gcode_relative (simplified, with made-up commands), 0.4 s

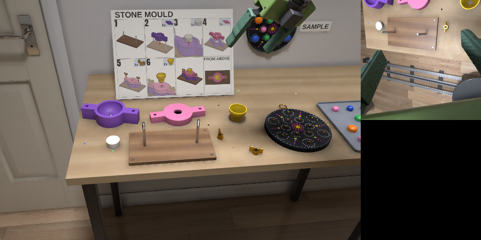R 656 -70 319, 47 18 -87, -18 -94 -29, 104. Base. Camera 201 456 605, 64 -47 -60, -57 -82 3

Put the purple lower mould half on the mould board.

M100 (base) -6.0 -12.0 1.1
